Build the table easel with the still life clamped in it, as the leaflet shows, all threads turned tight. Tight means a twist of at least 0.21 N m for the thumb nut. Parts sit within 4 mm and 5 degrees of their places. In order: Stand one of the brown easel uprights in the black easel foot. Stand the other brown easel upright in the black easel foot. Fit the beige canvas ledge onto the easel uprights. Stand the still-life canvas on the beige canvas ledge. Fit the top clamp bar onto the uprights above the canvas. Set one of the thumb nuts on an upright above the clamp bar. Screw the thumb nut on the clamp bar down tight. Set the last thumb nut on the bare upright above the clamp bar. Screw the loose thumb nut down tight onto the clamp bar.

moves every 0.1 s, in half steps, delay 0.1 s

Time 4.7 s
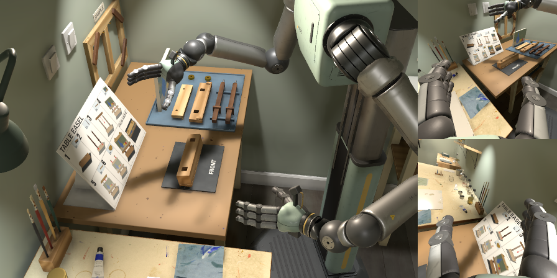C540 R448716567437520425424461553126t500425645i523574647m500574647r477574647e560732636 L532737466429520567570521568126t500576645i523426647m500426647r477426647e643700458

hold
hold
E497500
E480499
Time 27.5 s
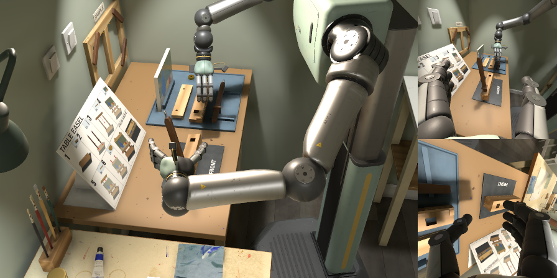C540 R491768631499578438515439422057t500462645i523537646m500537646r477537647e558688696 L475721502495515599600500505126t500576645i523426647m500426647r477426647e552687437

R530506578522444541500
R531506580521442539500
R531506583520442537500
R530506586519440533500
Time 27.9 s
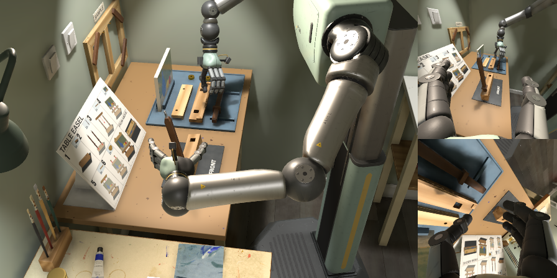C540 R497770648498587451563463431057t500462645i523537646m500537646r477537647e561673703 L475721502495515599600500505126t500576645i523426647m500426647r477426647e552687437

R533506586523438531500
R532508589523438531500
R531514580520442527500
R526534557517452522500
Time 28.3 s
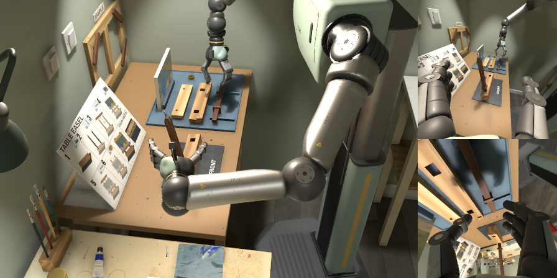C540 R503773668497593464593489464057t500462645i523537646m500537646r477537647e561658706 L475721502495515599600500505126t500576645i523426647m500426647r477426647e552687437

R518554531511466517500
R510556508506482508500
R504544495
R500522493
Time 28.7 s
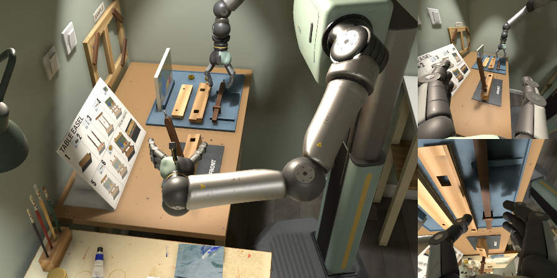C540 R506783674495595470599500485058t500462645i523537646m500537646r477537647e563661706 L475721502495515599600500505126t500576645i523426647m500426647r477426647e552687437

hold
R503498498501500502500
hold
hold
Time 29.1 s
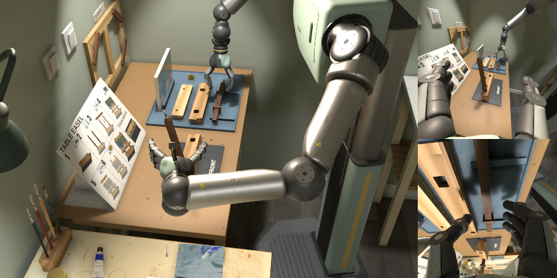C540 R506785673495595470599501485058t500462645i523537646m500537646r477537647e563664706 L475721502495515599600500505126t500576645i523426647m500426647r477426647e552687437

R500512493t500502500i500498500m500498500r500498500
R498524489t500505500i500495500m500495500r500495500
R498530487
R499530488502502499500t500505500i500495500m500495500r500495500
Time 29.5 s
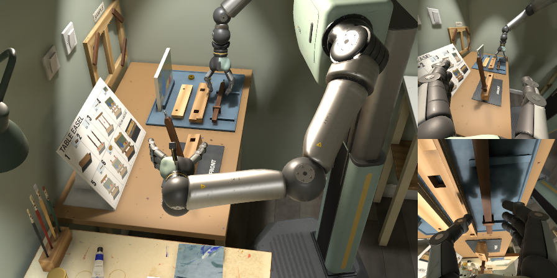C540 R505789672495595470599501484053t500464645i523534646m500534646r477534647e563668705 L475721502495515599600500505126t500576645i523426647m500426647r477426647e552687437

R501528487t500505500i500495500m500495500r500495500e504542488
R501524490t500505500i500495500m500495500r500495500e504538488
R502520492t500505500i500495500m500495500r500495500
R500520493t500505500i500495500m500495500r500495500
